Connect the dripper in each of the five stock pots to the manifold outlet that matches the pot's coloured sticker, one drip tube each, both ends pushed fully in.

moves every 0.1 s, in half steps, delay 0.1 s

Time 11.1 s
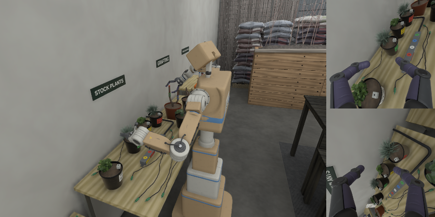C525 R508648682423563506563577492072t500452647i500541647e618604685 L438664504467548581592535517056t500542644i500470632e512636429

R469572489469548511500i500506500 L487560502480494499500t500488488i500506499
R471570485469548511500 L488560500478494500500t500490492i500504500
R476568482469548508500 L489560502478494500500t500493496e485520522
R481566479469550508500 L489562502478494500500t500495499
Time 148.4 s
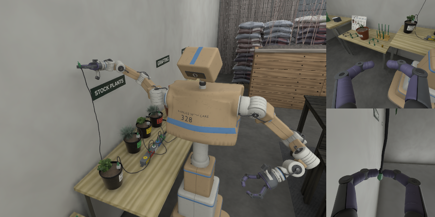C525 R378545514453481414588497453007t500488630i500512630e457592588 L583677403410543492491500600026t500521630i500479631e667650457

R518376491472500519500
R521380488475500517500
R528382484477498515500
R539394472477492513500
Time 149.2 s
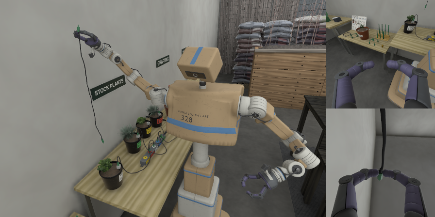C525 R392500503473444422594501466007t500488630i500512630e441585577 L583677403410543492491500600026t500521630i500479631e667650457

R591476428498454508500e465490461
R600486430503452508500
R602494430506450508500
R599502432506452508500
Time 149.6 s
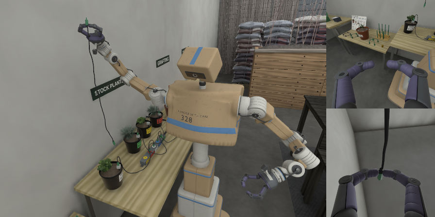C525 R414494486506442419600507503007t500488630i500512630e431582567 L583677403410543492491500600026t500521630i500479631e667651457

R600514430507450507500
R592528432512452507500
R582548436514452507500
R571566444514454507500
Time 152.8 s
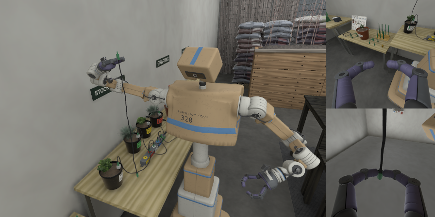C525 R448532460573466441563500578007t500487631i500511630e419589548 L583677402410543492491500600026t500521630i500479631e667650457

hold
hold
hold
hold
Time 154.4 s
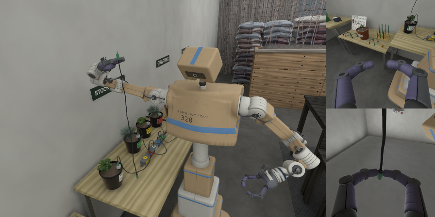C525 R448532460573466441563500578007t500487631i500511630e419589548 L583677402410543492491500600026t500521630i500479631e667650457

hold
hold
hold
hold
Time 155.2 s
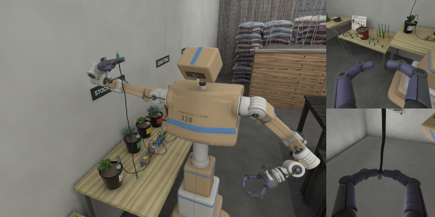C525 R448533461574467441562499578007t500487631i500511630e419589548 L583677402410543492491500600026t500521630i500479631e667650457

R506558513519482500500
R509576513526478500500
R514584510531476499500t500508496i500486491
R523584502532476498500t500509495i500484489
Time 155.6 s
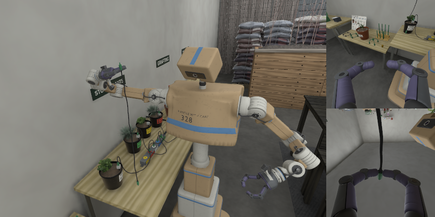C525 R450549462582475448549484586007t500487631i500511630e417601546 L583677402410543492491500600026t500521630i500479631e667650457

R530584495533476500500t500511494i500482487
R539580486533480500500t500512493i500481485e497518492
R546576482534484497500t500513492i500479484e498512494
R549572477533488495500t500514491i500478482e498500497
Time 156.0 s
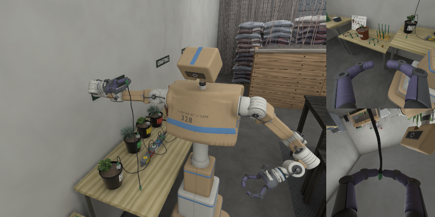C525 R457566459589484457535462586007t500488631i500511630e416606544 L583677402410543492491500600026t500521630i500479631e667651457

R549568473533492495500i500478483
R550564470531496496500
R550562467531498496500
R553562465531500496500
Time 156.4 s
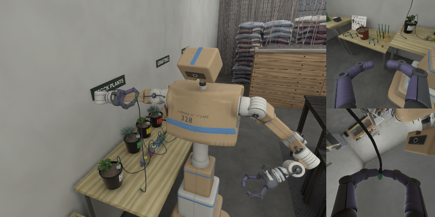C525 R468581452590490458529442576007t500488630i500511630e416609541 L583677402410543492491500600026t500521630i500479631e667651457

R552556463529500497500
R553552460529502497500
R556550458531504496500
R557546455529506497500
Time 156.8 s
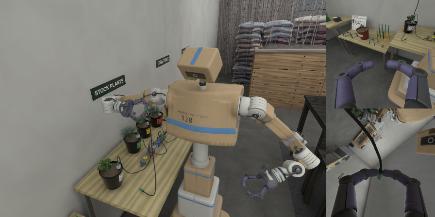C525 R479593444590497456527426561007t500488630i500511630e415616532 L583677402410543492491500600026t500521630i500479631e667651457

R558544454529506500500
R559542451529508500500
R559542451529510500500
R559542451529512500500
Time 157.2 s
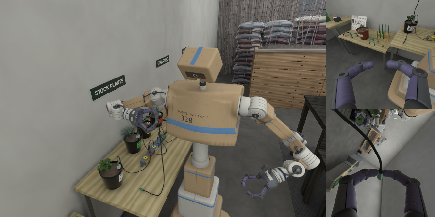C525 R491603433588505453528415543007t500488630i500511630e415622518 L583677402410543492491500600026t500521630i500479631e667651457

R558542454529514500500
R556540458527516501500
R548534464523514502500
R532520476514510500500
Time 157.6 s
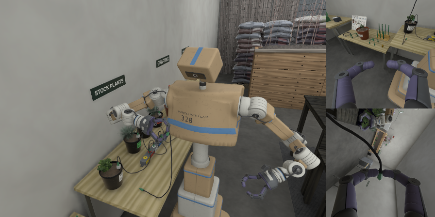C525 R503613424583516447532408524007t500488630i500511630e419626504 L583677402410543492491500600026t500521630i500479631e667651457

R517508489507506500500
R503502498503504501500t500512493i500479484
Rt500508496i500484489
Rt500505498i500488492
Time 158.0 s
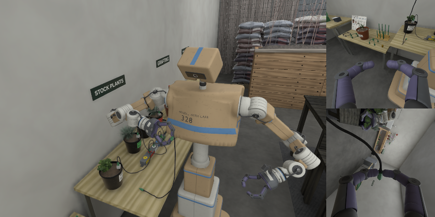C525 R505614422582518445533408520007t500488630i500511630e420626502 L583677402410542492491500600026t500521630i500479631e667651457

hold
hold
Rt500506497
B500500498
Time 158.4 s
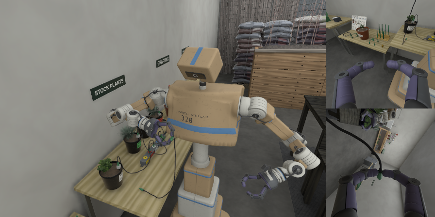C525 R505614422582517445533408520007t500487631i500511630e420626502 L583677402410542492491500600026t500521630i500479631e667651457

B498501490
B496503478
B494504466
B493505455
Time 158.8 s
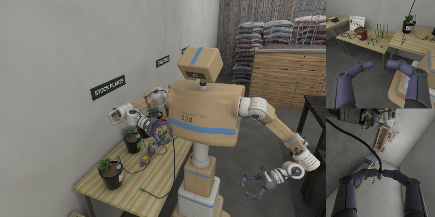C525 R502614425579517441534408518007t500487631i500511630e422626510 L579677401410543497497500600026t500521630i500479631e666651452

R502498503 B491506445
B490508437
B489509430
B488509424
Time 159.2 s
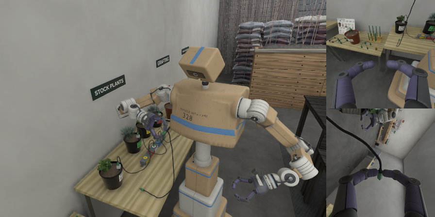C525 R495614438567517428536408511007t500487631i500511630e431626535 L566677400410543513515500599026t500521630i500479631e661651434

B487509421
B486510418
B487510420
B488510423
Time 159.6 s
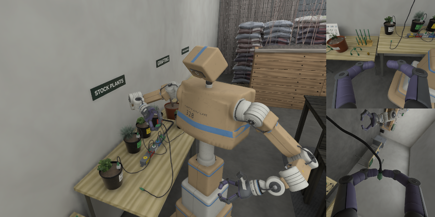C525 R489614456548517414538408503007t500487631i500511630e449626565 L549677403416543534537500593026t500521630i500479631e650651413

B488509427
B489508433
B490507441
B492506449
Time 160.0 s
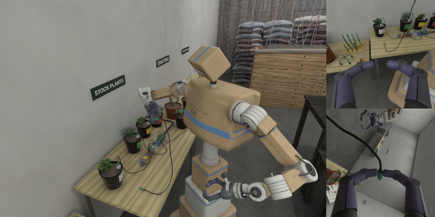C525 R487614471530517406538408495007t500487631i500511630e470626587 L536677408424543550555500584026t500521630i500479631e636651398

B493505459
B495503471
B497502484
B499501492
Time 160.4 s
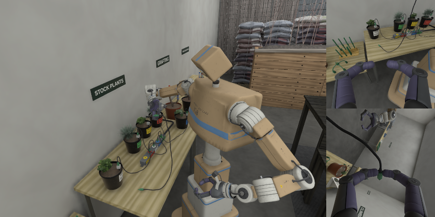C525 R487614479521517404537408492007t500487631i500511630e481626595 L530677411429543556562500578026t500521630i500479631e629651392

B501499491
B502497481
B503495469
B504493458
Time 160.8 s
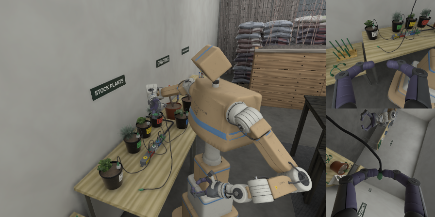C525 R485614483516518403537408489007t500487631i500511630e485626601 L524677414432542560566500575026t500521630i500479631e622651390

B506491447
B506490439
B507489430
B507488426
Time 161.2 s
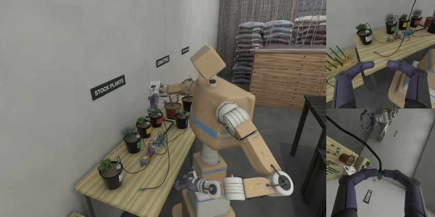C525 R479614502499517402534408483007t500487631i500511630e500626618 L506677427444542571578500562026t500521630i500479631e598651386

R504496502 B507487421
B507486418
B507487420
B508487421
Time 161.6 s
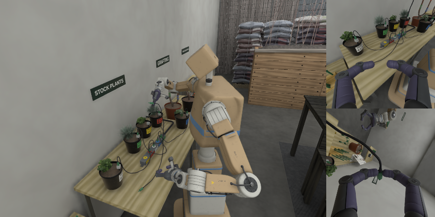C525 R478614525479517404530408477007t500487631i500511630e517626632 L488677445460542581589500545026t500521630i500479631e575651387

B507488426
B507488429
B506490437
B505491447
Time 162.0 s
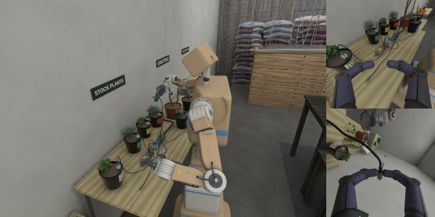C525 R481614551457517411524408470007t500487631i500511630e548626647 L473677471480543588597500523026t500521630i500479631e539651395

B504493456
B503495467
B502497478
Rt500507496i500489493
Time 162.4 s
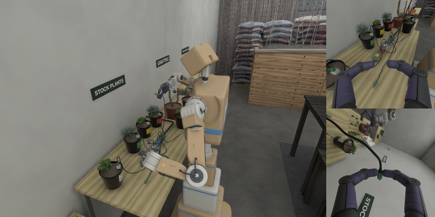C525 R485614562448517416521408468007t500487631i500511630e562626650 L468677483489543590599500512026t500521630i500479631e526651401

hold
hold
B500500500
hold
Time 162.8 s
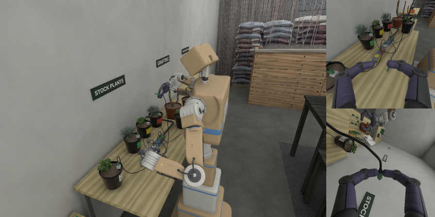C525 R485614562448517416521408468007t500487631i500511630e562626650 L468677483489542590599500512026t500521630i500479631e526651401

hold
hold
hold
hold
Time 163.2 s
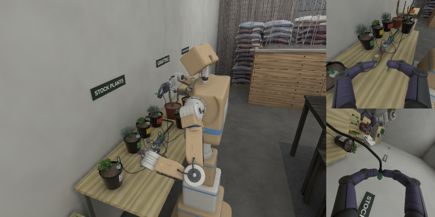C525 R485614562448517416521408468007t500487631i500511630e562626650 L468677484489543590599500512026t500521630i500479631e526651401

hold
hold
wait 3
R499504503497502495500 L501504502497500502500
R494514506492504491500 L501516504493500504500
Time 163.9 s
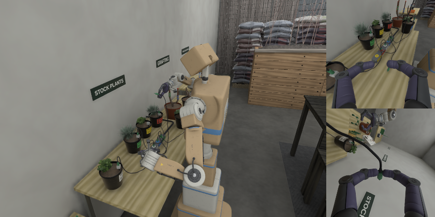C525 R485615562448517417519407468007t500487631i500511630e562626650 L468677484489543589599500512026t500521630i500479631e526651401

R483532511480510480500 L498542508483498511500
R475550517470516469500 L496566512475496517500
R473562520466520463500 L498580516466496520500
R477562520466522463500 L500584514461496521500
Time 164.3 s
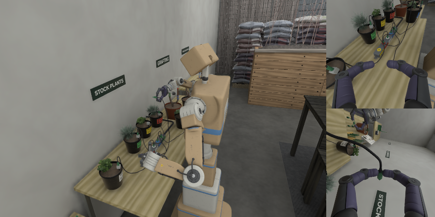C525 R479624565443513419498401486007t500487631i500511630e566634648 L467690486482556581598513513026t500521630i500479631e526654404

R482564517463524462500 L500586514458498523500
R488564515463526462500 L500584514455498523500
R494562513464526464500 L500576512454498521500
R497562514465524465500 L502570511452498517500
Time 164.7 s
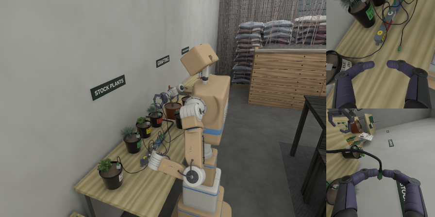C525 R476638569432510428471406515007t500487631i500511630e573644644 L466709488471574560595531507026t500521630i500479631e528661412

R500562514465524465500 L502558511449498514500
R502564513464526464500 L501550509447498514500
R506564513464528464500 L502536506446500509500
R508564512466528463500 L502524506446502502500
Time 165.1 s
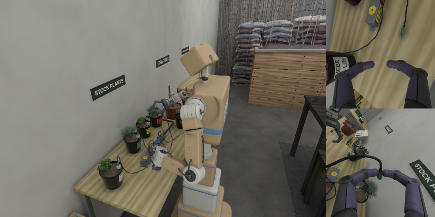C525 R475652573422511438454424545007t500487631i500511630e581651639 L466721490464588530591540493026t500521630i500479631e528668424

R509562511465526465500 L498512508448504498500
R510562512464528464500 L497504509451504494500e483534612
R513562513465528465500 L496498512453504490500
R517562511465528465500 L495498518454502485500
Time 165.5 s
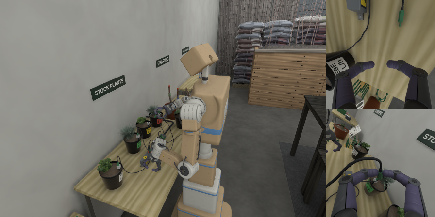C525 R477666576415518451449452571007t500487631i500511630e588657633 L465723491467595499592532477026t500521630i500479631e524674444

R518564510464530464500 L485504524455502479500
R518562510465530465500e527518475 L477514530460502479500
R520562508466530467500t500508495i500490495 L474528529466502482500
R519556507469526470500 L479540519477500487500
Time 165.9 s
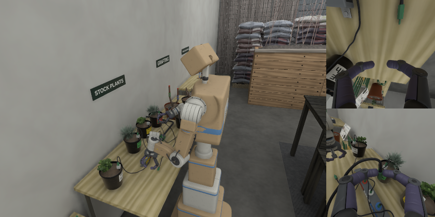C525 R481680579412529463458485589007t500488631i500511630e595661627 L461726497480594472594510469026t500521630i500479631e510672463

R517540503477520479500 L488536508488500493500
R512522500487512487500 L497522499496500498500
L501508497
R501500497499502498500 L501502497
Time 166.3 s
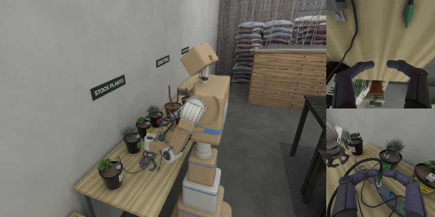C525 R483687579411534468466500594007t500488630i500512630e597662624 L460732498484592466595505469026t500521630i500479631e504670465

hold
hold
R503496498
R503496498 B499498500
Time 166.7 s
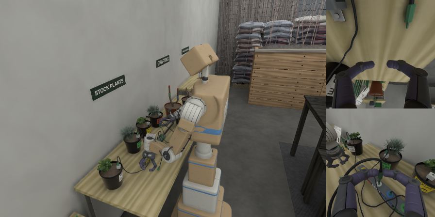C525 R483687579411534469467500594007t500488630i500512630e597662624 L459732498484593466595505469026t500521630i500479631e504670465

B496491499
B492480498
B487469497
B484461496
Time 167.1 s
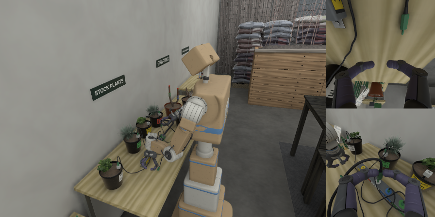C525 R489687585411535469467500595007t500488630i500512630e604662630 L465732503484593467595505468026t500521630i500479631e510670471

B482458496
B483460496
B485466496
B490476497
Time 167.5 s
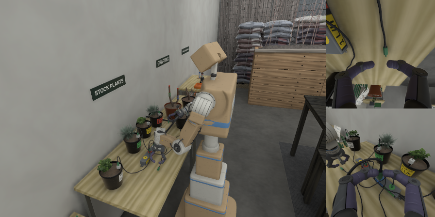C525 R503687600411534470468500595007t500488630i500512630e618662642 L478732518483593466594505467026t500521630i500479631e522670484

B495489499
hold
hold
hold
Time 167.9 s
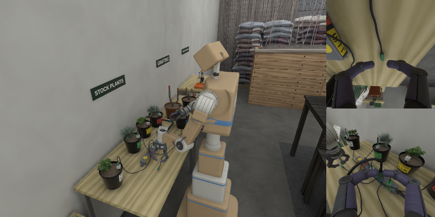C525 R505687600411534470468500595007t500488630i500512630e620663643 L480732519483593467594505467026t500521630i500479631e524670486

hold
L503496501
hold
R499496496
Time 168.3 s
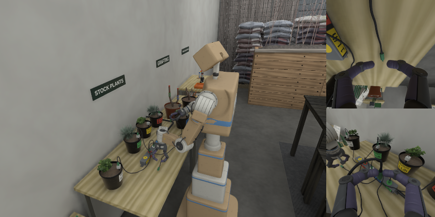C525 R505687601411534470469500595007t500488630i500512630e621662644 L480732520483593467594505467026t500521630i500479631e524670486

L501500497
L503508493500496500500
L502520489500492500500
L499534484502490499500
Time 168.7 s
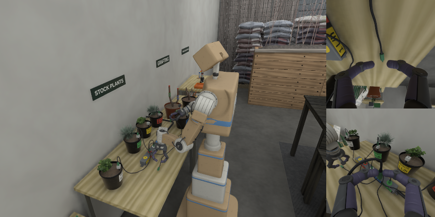C525 R505687601411534470469500595007t500488630i500512630e620663643 L480733519484593466595505468026t500521630i500479631e523670486

L496542479502490499500
L496538479
L495528482
L498518489
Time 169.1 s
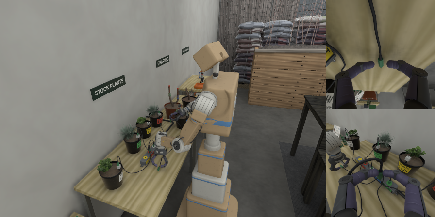C525 R505687601411534470469500595007t500488630i500512630e620663643 L479742515486593466596505474026t500521630i500479631e519668483

L501512494
R502498499 L502508499
L502504499
hold
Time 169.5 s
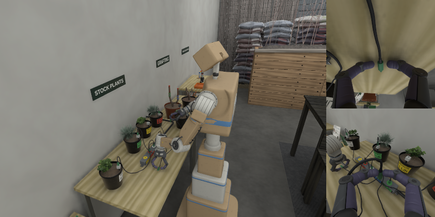C525 R505687601411534470469500595007t500488630i500512630e620663643 L479744515486593466596505474025t500521629i500479631e518668483

hold
Lt500495501i500505500
hold
L502502499i500505500
Lt500498501i500505500
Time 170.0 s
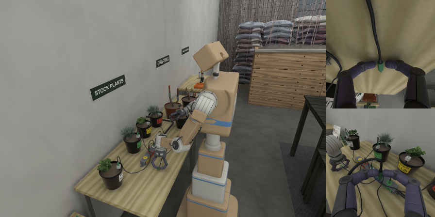C525 R505687601411534470469500595007t500488630i500512630e620662643 L479745515486593466596505473016t500516629i500483631e518668483

Lt500498501i500505500
Li500505500
Lt500503501i500505500
Lt500502501i500501500
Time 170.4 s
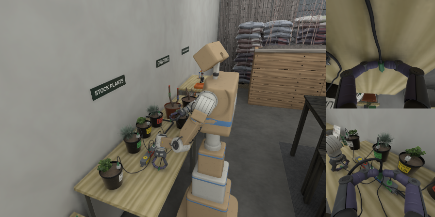C525 R505687601411534470469500595007t500488630i500512630e620663643 L479745515486593466596505474011t500516629i500488631e518668483

Lt500498499i500504497
Lt500493498i500508495
L502500499t500491497i500512493
Lt500493497
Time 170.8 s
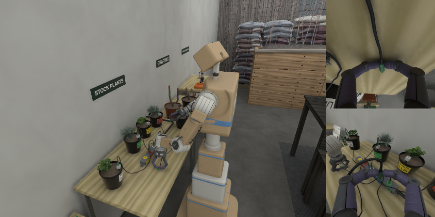C525 R505687601411534470469500595007t500488630i500512630e620663643 L479745515486593466596505474007t500514628i500490629e518668483

Lt500493497i500512494
hold
Lt500493497
L502496499t500491496i500515491
R499498498 L503486501501500502500t500487493i500520487
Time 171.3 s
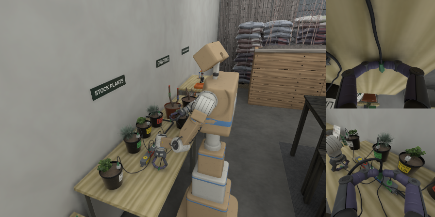C525 R505687601411534470469500595007t500488630i500512630e620663643 L479745515486593466596505474007t500514628i500490630e518668483

R496498501 L507474507504498502500t500488494i500518488
R484500505 L524464525511496502500t500492496i500514492
R473500510501502502500 L539460544522492505500t500494498i500510495
R458502516 L536468555535488506500t500494497i500511494
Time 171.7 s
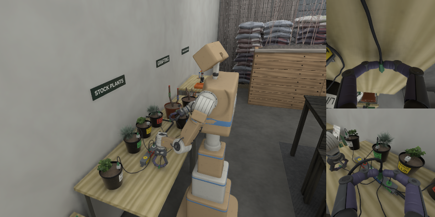C525 R502687602411534471469500595007t500488630i500512630e617663643 L482740519485595471597508476007t500513629i500490630e525671482

R450502519502502503500 L522478555546484508500t500492496i500514492
R447502521t500508495i500488493 L497480543550482507500t500490494i500516490
R445502522503504501500t500507496i500489494 L476476533553480508500t500491495i500514492
R444500520503504501500 L458472523553480508500t500492496i500512493e516504466
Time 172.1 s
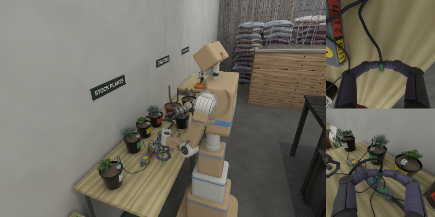C525 R492688606410533472470499595007t500488630i500512630e608665643 L484735530482598501598518492007t500513629i500490630e532673476

R443500523503504501500t500508495i500488493 L450468519554480510500i500514492e512502468
R440500525i500489494 L447464514554480510500t500490494i500516490e513502472
R437498527503504501500t500509495i500487493 L448462512553480508500t500489493i500518489e516502477
R433496530t500508495i500488493 L449464510553480508500t500487492i500520487
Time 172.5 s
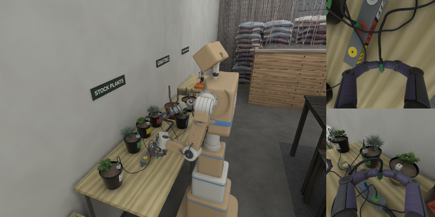C525 R479689612409533475472497596007t500488630i500512630e597664642 L473728535474590534596522514006t500513629i500490630e536674471

R432494531503504501500t500510494i500486492 L449468507553480511500t500486491i500522485
R432492531502504499500t500511493i500483490 L452472503553478511500
R435492529502504499500t500513492i500481488 L454472504553478511500
R439494528502504499500t500514491i500479486 L456470503553478511500
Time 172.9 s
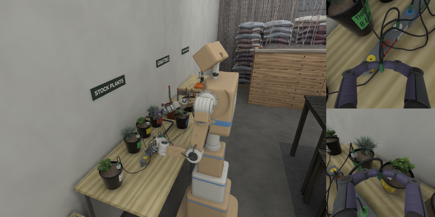C525 R464688619408533477475496597007t500488630i500512630e583661640 L462722537462570560591518537006t500513629i500491630e540674468

R445498526503504498500t500515489i500477484 L458472501551478512500
R461504521 L464484500548480511500
R476510511 L471500500543482510500
R492510506t500514491i500479486 L482516498529488507500t500489494i500517490
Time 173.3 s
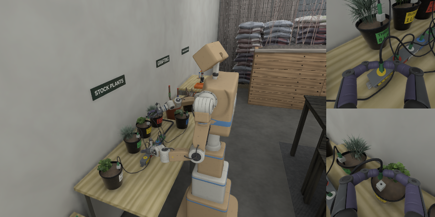C525 R453689624408534479476495597007t500488630i500512630e573658639 L453717538448543574583508555006t500513629i500491630e541675470

R498504501t500510494i500484491 L494524499512494504500t500491495i500514492
Rt500507496i500488494 L500518500t500494497i500510495
hold
R504498499
